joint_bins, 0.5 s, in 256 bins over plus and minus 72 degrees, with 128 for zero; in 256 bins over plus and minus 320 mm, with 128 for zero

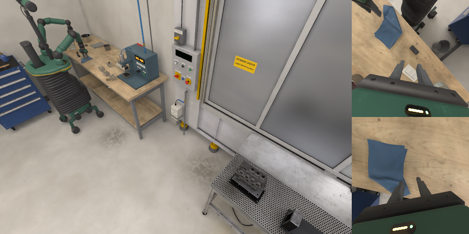R joints 15 52 53 107 -53 48 43, 453 -12 158, 0 3 -100, 36 -93 -3, 40. L joints 54 41 67 92 -38 75 -132, 502 266 328, -4 -2 -100, -47 88 0, 40. Torso joints 728. Base. Camera -597 -2626 1442, 53 44 -72, 63 -77 -1

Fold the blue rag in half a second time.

124 152 139 90 123 150 37 93 89 144 98 123 129 104 210 92 128 128 128 128
